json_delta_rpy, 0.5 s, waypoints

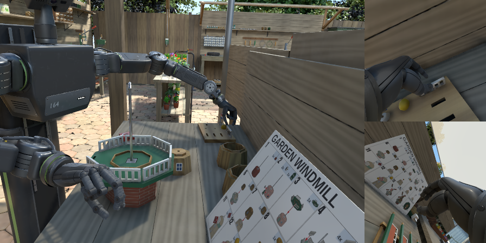R 538 -324 168, 72 -22 -66, 70 22 68, 23, tips 13 22 104, 20 57 106, 6 57 106, -8 34 56, -18 33 50. L 578 548 80, 15 -30 -94, -89 -45 0, 9, tips 12 -24 104, 13 -54 105, 5 -37 62, -8 -34 55, -18 -33 50. Base. Camera 795 -638 462, -35 88 -31, 92 38 4

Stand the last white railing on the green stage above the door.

{"right": {"position": {"x": 0.2, "y": 0.1, "z": -0.1}, "grip": 0.29, "thumb": {"thumb_x": 0.0, "thumb_y": 0.1, "thumb_z": 0.0}, "index": {"index_x": -0.1, "index_y": 0.5, "index_z": 0.0}, "ring": {"ring_x": 0.0, "ring_y": 0.0, "ring_z": 0.1}, "little": {"little_x": 0.5, "little_y": 0.3, "little_z": -0.8}}, "left": {"position": {"x": 3.0, "y": -4.1, "z": -27.2}, "rotation": {"roll": 0.0, "pitch": -0.1, "yaw": 0.1}, "grip": 0.10, "thumb": {"thumb_x": 0.2, "thumb_y": -0.7, "thumb_z": 0.0}, "index": {"index_x": -0.1, "index_y": -0.2, "index_z": 0.0}, "ring": {"ring_x": 0.0, "ring_y": -0.2, "ring_z": -0.7}, "little": {"little_x": 0.1, "little_y": 0.1, "little_z": 0.0}}, "base": {"forward": 0.0, "left": 0.1, "turn_left": 0.0}}
